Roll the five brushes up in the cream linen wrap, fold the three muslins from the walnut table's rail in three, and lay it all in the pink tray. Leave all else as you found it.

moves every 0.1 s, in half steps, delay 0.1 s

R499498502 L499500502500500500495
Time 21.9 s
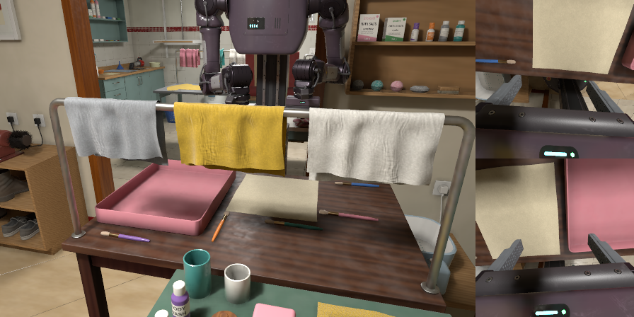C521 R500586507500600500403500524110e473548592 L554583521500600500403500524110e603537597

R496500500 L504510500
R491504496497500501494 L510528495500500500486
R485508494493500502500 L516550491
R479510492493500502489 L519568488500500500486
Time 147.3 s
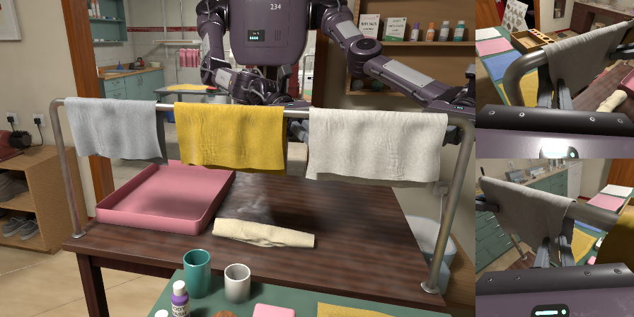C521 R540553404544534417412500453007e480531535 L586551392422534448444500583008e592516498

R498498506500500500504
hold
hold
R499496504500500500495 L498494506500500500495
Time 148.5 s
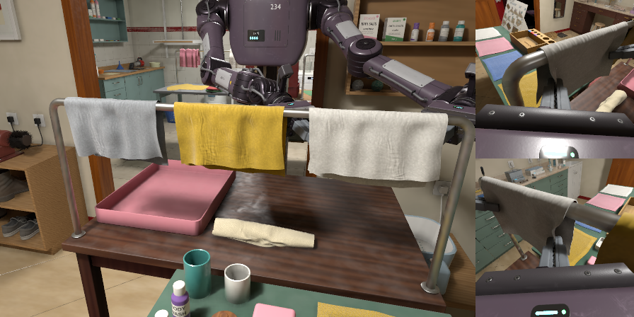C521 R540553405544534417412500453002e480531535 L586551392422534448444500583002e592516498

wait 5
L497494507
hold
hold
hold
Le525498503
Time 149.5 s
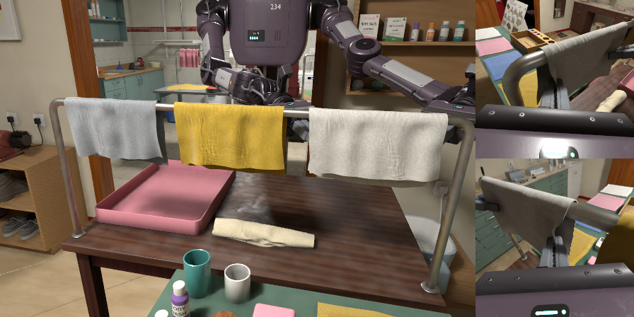C521 R540553405544534417412500453002e480531535 L586551393422534448444500583002e591516498

Le543496506
L500496506e551494506
Le551488506
L497496507e551484506
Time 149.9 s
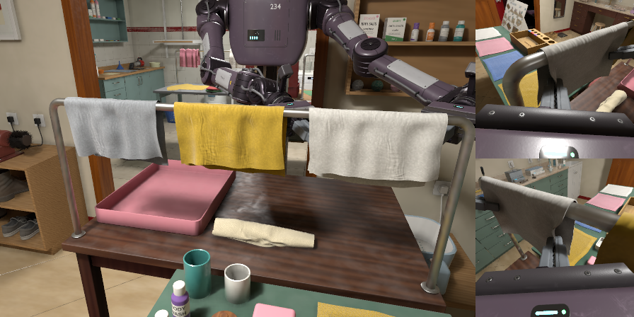C521 R540553405544534417412500453002e480531534 L586551392422534448444500583002e597516499

R496498505 Le550478504
Le548472503
Le542468503
R499494508 L499492513500498500500
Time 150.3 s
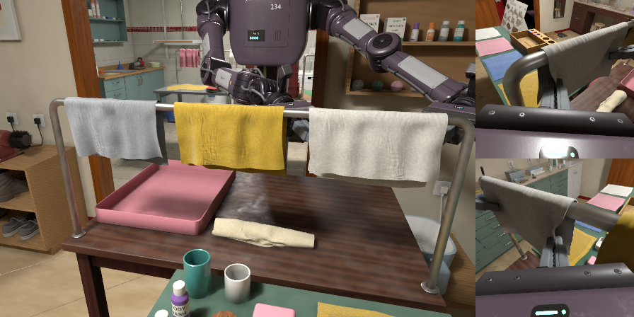C521 R540553405544534417412500453002e480531535 L586551392422534448444500583002e608512500

R501488520 L504488523500496500500
R503480531 L506486534497492501500
R505472543 L503476548497492503500
R506470545 L509472550497490503500e477566532
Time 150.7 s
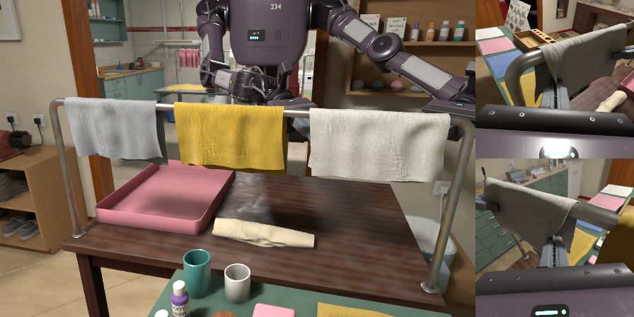C521 R540552408544534417412500453002e479534537 L588550395424534445441500581002e607516502

R505472538 L507472543496492505500e516548538
R505474532 L501476537496498505500e533534538
R506476528 L501478530496498505500e525526531
R506468530500498500500 L505468532496496505500e516526532
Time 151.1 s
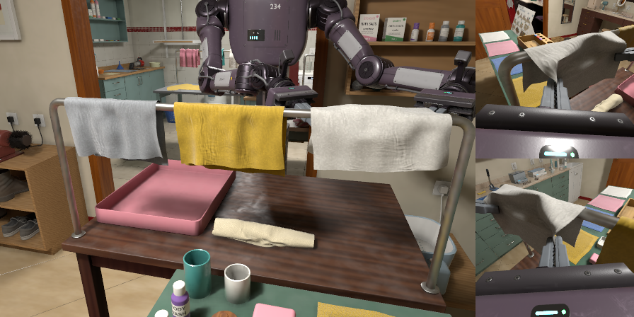C521 R542546416544534417412500453002e478539542 L589545404426531440437500578002e607529510

R505456538 L505454538495496507500e516526536
R505446543498496499500 L505446544493496508500e519526539
R508444546 L508444546493494506500e521522540
R508446546500496500500 L511446545496496505500e526514538
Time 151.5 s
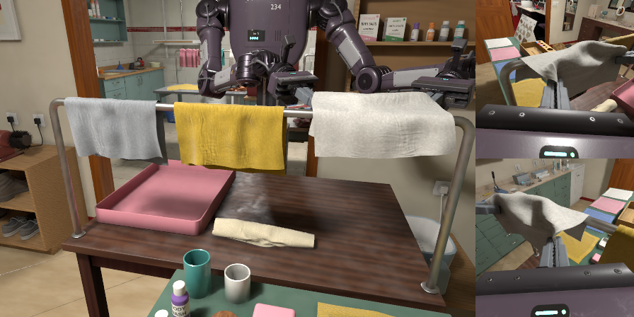C521 R544537423546534418413500451002e476542546 L590536412427525437435500576002e610536519

R508448546 L509448544496498505500e533508536
R508450546500498500500 L506450545497498503500e536506539
R508452546501498498500 L506450547497498501500e540500541
R508452548500496500500 L507452550500498500500e543494540
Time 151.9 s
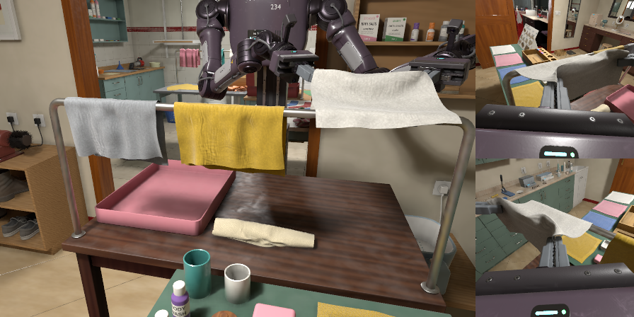C521 R546525433547534419414500450002e476544548 L593525421428521434433500574002e617539529

R505450549 L508452548500498500500e543490540
R504456551500498500500 L503456548e541488539
R502466550500496500500 L501464548500500500500e535490537
R496482550502494501500e500508511 L496480550501502496500e529492537
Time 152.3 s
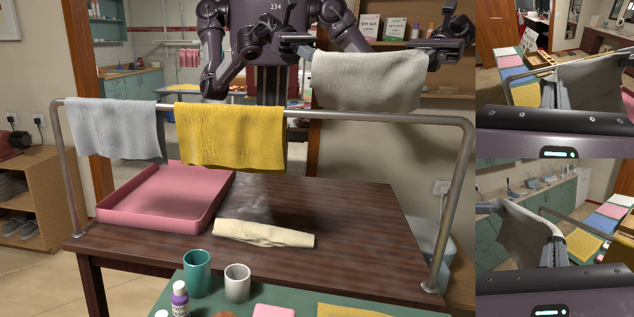C521 R547515444549534420414500448002e478545550 L594515431429521433431500573002e626538538

R488500549504494501500e486510514 L490498550504504495500e526492538
R481520551506494502500e486514525 L481516551504508495500e528490545
R476532553505492504500 L474530552505510493500e532484551
R474536552505492504500 L473536554507510492500e534480551
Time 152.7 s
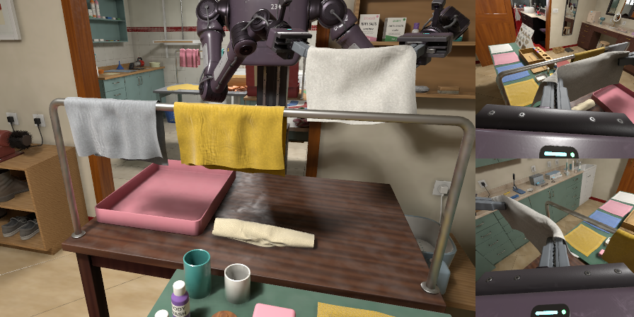C521 R545515454552537423417500445002e476548555 L593515442427525436434500575002e633536548

R475540550505492504500 L476538553507510492500e533476549
R476544547505490504500 L475542548505512491500e522480538
R476546540503490503500 L476548542504514491500e510492525
R475552531502492505500 L475552531501514492500
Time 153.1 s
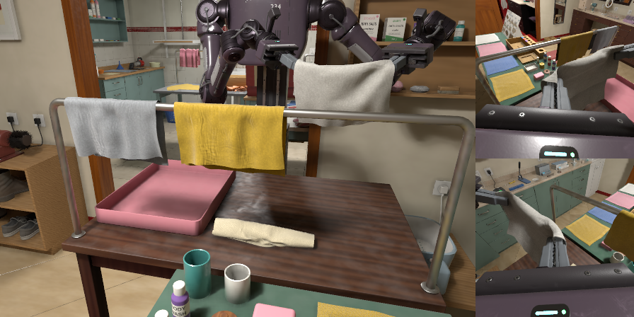C521 R540524465555541427421499439002e476553566 L587524453424533444440500580002e639532559

R476558523502492507500 L476556525501514492500
R480560520500492506500 L477558521499514491500
R480560520498492506500 L480560520499514491500
R479560522498492506500 L479562522499514491500
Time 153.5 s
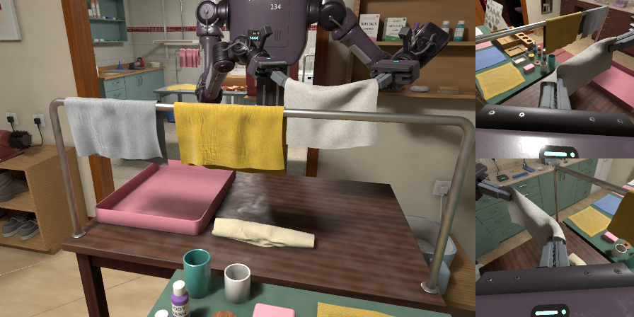C521 R535537470558544431425497434002e470556574 L582536458421538452449503586002e639532562

R477560521500492506500 L479560522497514490500
R478560519500492506500 L479560522497514490500
R478560519500492506500 L479560522499514491500
R478562519500492506500 L480560520499514491500
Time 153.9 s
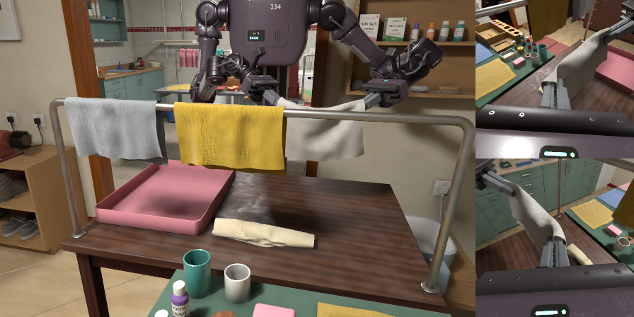C521 R531551475560546435429493430002e463557583 L578550463419543460460508591002e639532563

R478560519498492506500 L480558520499514491500
R480554518499492504500 L480554518499512491500
R483546517500494504500 L483544517498510493500
R487534512500496504500 L489532513500508496500
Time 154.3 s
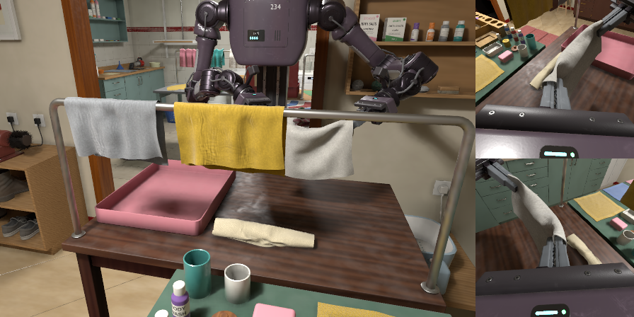C521 R526564478562548438434489426002e458556589 L573564466418548469470510595002e640532562

R492524510499496502500 L492522510500506496500
R495512507 L495514507
hold
hold
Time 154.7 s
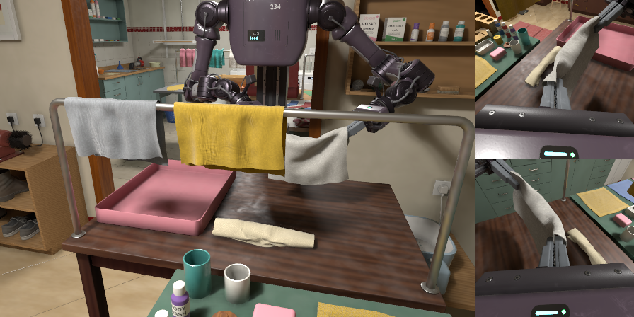C521 R525570480563549440436488424002e456556591 L571570468418550472474512596002e640531561

R499500504499500502500
hold
hold
L498500499
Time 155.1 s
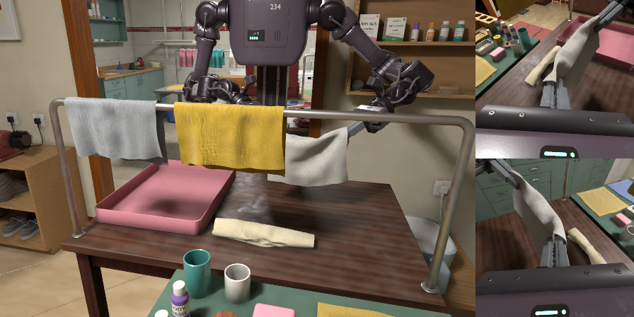C521 R524570480562550440436488424002e456556592 L571570468418550472474512596002e640531561

hold
hold
hold
hold
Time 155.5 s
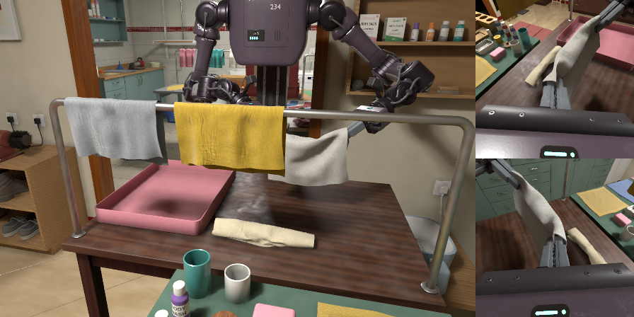C521 R524570480562550440436488424002e456556592 L571570468418550472474512596002e640532561

hold
hold
hold
hold
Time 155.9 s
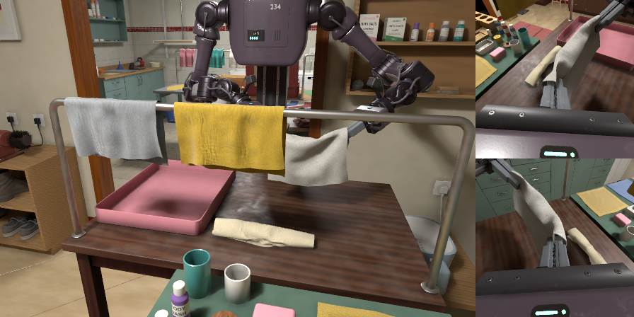C521 R524570480562550440436488424002e456556592 L571570468418550472474512596002e640532561

hold
R497502501501500498500 L499502502499502502500
R497506503501498496500 L501506503501504503500
R497512503500496494500 L501512503503504503500
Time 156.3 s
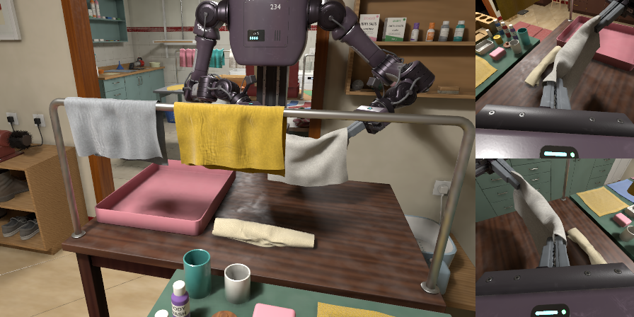C521 R524571480562550440436488424002e456556592 L571570468418550473475512596002e640532560

R497516503500496494500 L501514503502504505500
R497518503500496494500 L501518503504506506500
R497518503501498492500 L502518501504506506500
R497520503501498492500 L502520501504506506500
